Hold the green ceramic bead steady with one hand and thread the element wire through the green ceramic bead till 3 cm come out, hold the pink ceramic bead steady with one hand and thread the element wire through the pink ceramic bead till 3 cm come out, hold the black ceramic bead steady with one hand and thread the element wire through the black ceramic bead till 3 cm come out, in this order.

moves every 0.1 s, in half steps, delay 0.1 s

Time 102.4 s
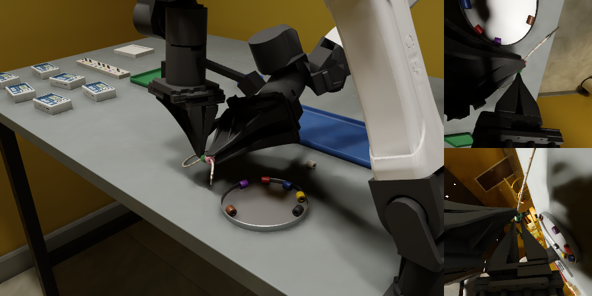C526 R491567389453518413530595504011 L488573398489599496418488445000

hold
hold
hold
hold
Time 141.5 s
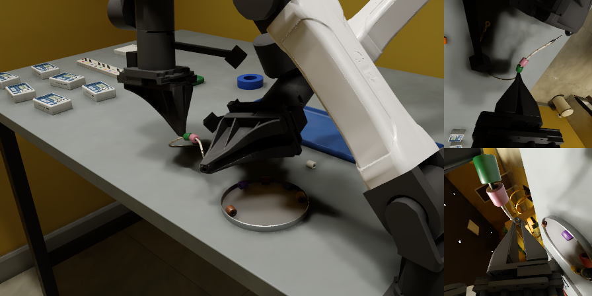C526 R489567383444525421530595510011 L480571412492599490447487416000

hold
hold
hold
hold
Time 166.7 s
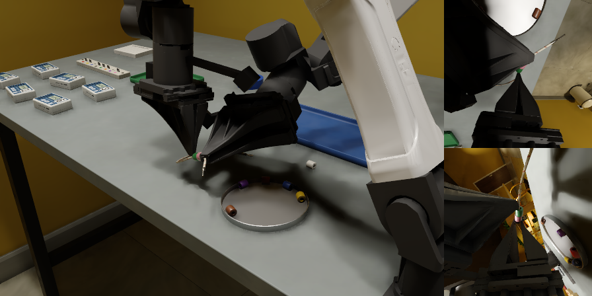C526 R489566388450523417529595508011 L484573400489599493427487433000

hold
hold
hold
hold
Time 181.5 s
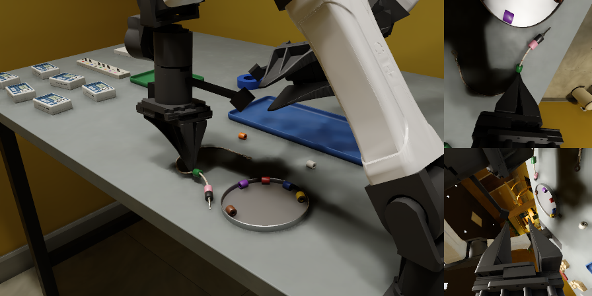C526 R511555410449522417529596508037 L484583406490599492427487433000

hold
hold
hold
hold
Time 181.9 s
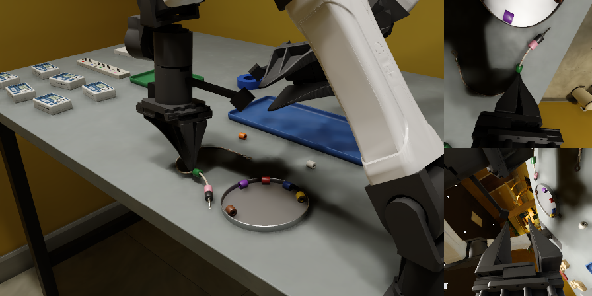C526 R511555410449522417529596508037 L484583406490599492427487433000

hold
hold
hold
hold
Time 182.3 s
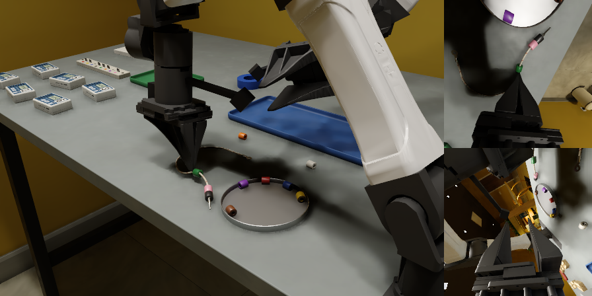C526 R511555410449522417529596508037 L484583406490599492427487433000

hold
hold
hold
hold
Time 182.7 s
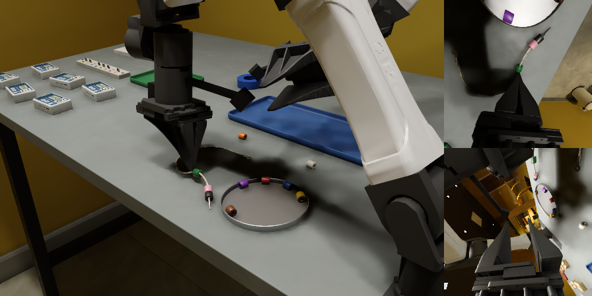C526 R511555410449522417529596508037 L484583406490599492427487433000

hold
hold
hold
hold
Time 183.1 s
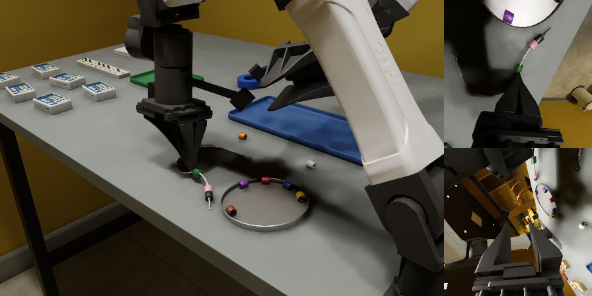C526 R511555410449522417529596508037 L484583406490599492427487433000

hold
hold
hold
hold
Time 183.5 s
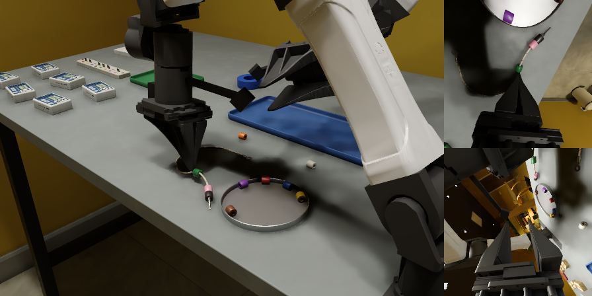C526 R511555410449522417529596508037 L484583406490599492427487433000

hold
hold
hold
hold
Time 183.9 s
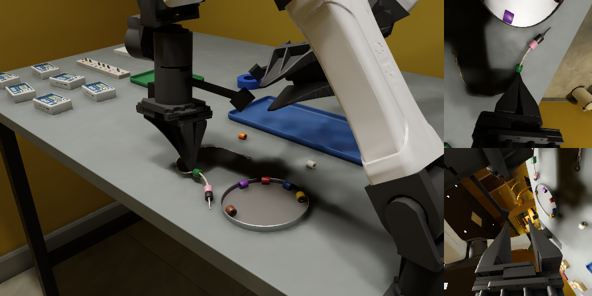C526 R511555410449522417529596508037 L484583406490599492427487433000

hold
hold
hold
hold
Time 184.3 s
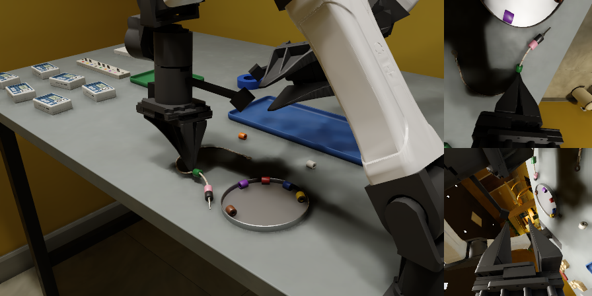C526 R511555410449522417529596508037 L484583406490599492427487433000

hold
hold
hold
hold
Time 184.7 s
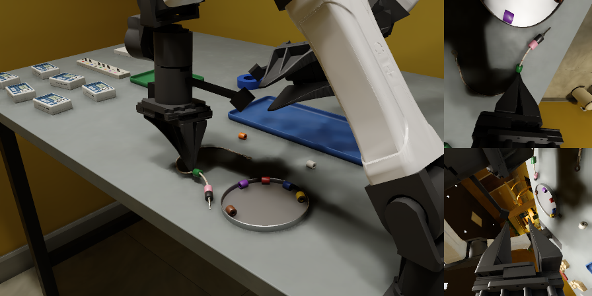C526 R511555410449522417529596508037 L484583406490599492427487433000

hold
hold
hold
hold
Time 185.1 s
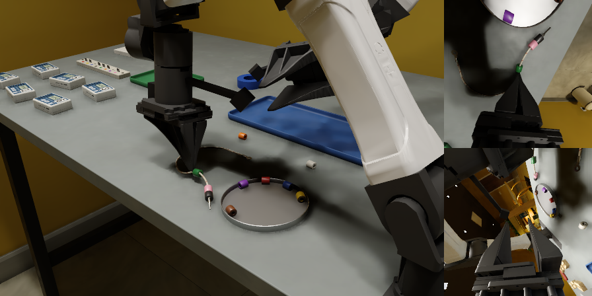C526 R511555410449522417529596508037 L484583406490599492427487433000

hold
hold
hold
hold
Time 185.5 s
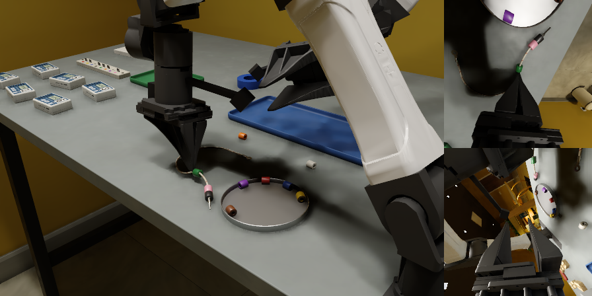C526 R511555410449522417529596508037 L484583406490599492427487433000

hold
hold
hold
hold
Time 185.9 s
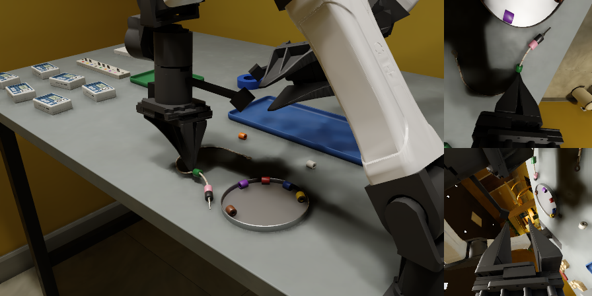C526 R511555410449522417529596508037 L484583406490599492427487433000

hold
hold
hold
hold
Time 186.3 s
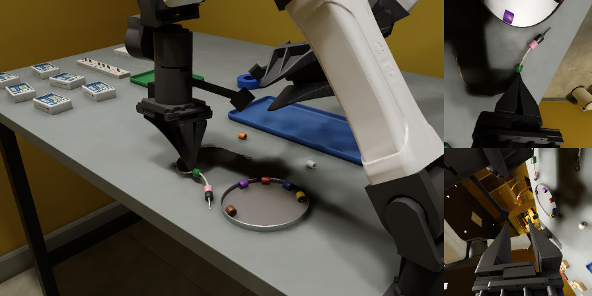C526 R511555410449522417529596508037 L484583406490599492427487433000

hold
R483510487504508494497 L500502498500498496500
R465526471509518486497 L500502494502498492500
R451536464513524481497 L500502494503496486500
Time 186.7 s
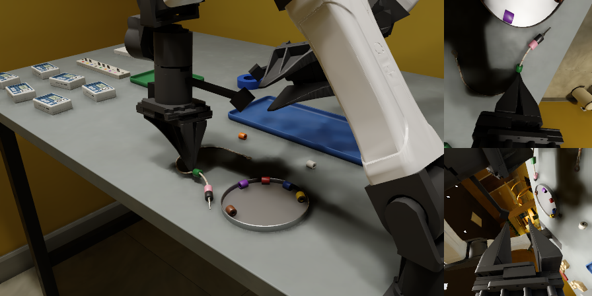C526 R511555409449523417530595508036 L483583405491599492427488433000

R450538458515526479497 L494502494505492482500
R454540458517528479497 L490502494507488478500
R458540460519530479497 L488502494509486476500
R466540457519532481497 L488502496509486476500
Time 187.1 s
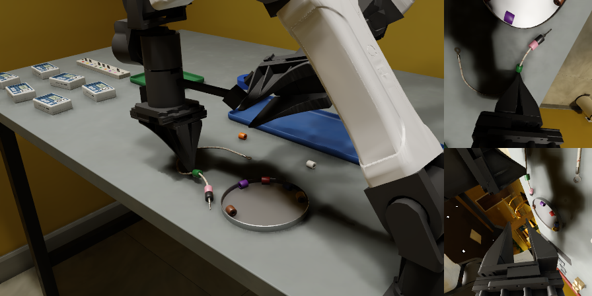C526 R503561403440536429541590511030 L483583405500600495429497430000

R470538457521532483497 L488502496509486474500
R474534459523532485497 L488502498509488476500
R479530463526532489497 L490500498509488478500
R481526469520524491497 L492500498507492484500
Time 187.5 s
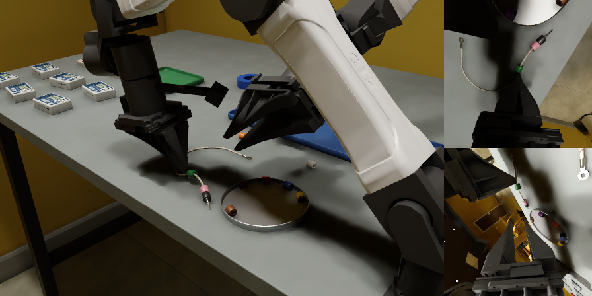C526 R497567396432551446553584513024 L481583404515599501436511424000

R481526471512514496497 L494500498504494490500
R477526475506506498496 L496500498502498494500
R475526481
R475524485
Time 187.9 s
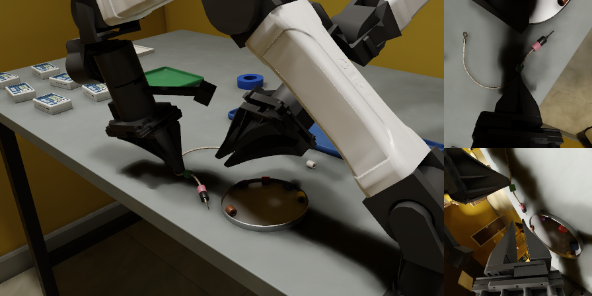C526 R494571392429557459557581514017 L480583404522597505440518422000

R479522487 L500502498500498498500
R484516491
R490512490
L500502500500500498500
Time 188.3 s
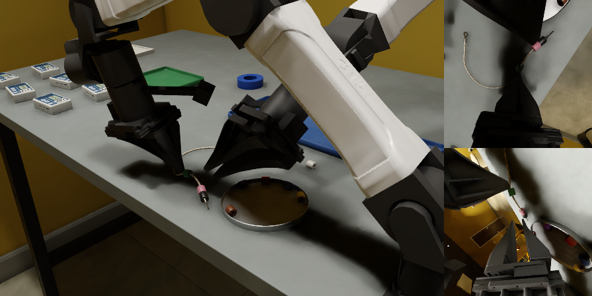C526 R489574390429557459557581514017 L479583404522597505440518422000

hold
hold
L500502498
hold
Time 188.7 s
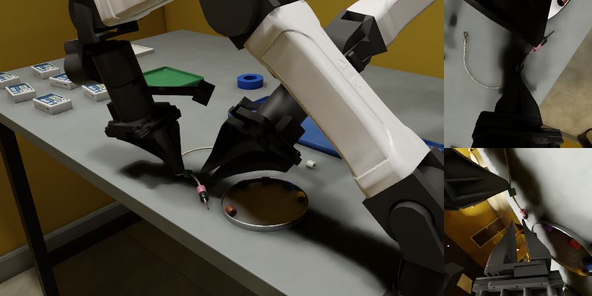C526 R489574389429557459557581515017 L480583404523597505440518422000

hold
hold
hold
hold
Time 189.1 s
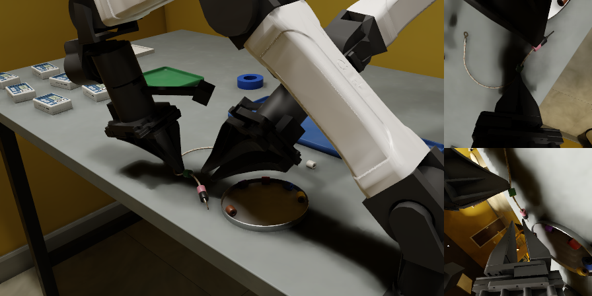C526 R489574389429557459557581515017 L480583404523597505440518422000

hold
hold
hold
hold
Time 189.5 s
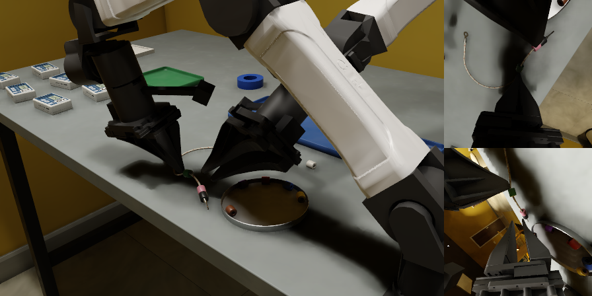C526 R489574389429557459557581515017 L480583404523597505440518422000

hold
hold
hold
hold
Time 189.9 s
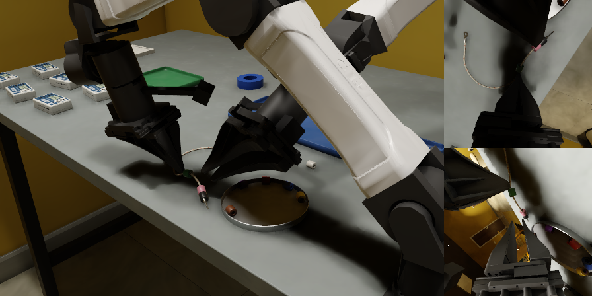C526 R489574389429557459557581515017 L480583404523597505440518422000

hold
hold
hold
hold
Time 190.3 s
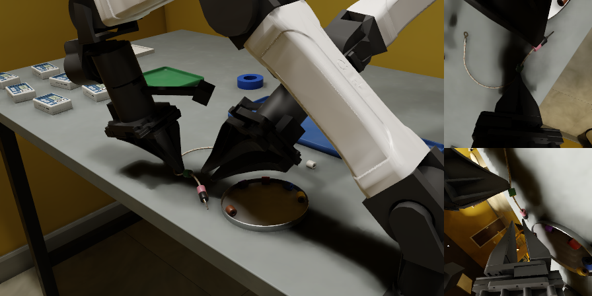C526 R489574389429557459557581515017 L480583404523597505440518422000

hold
hold
hold
hold
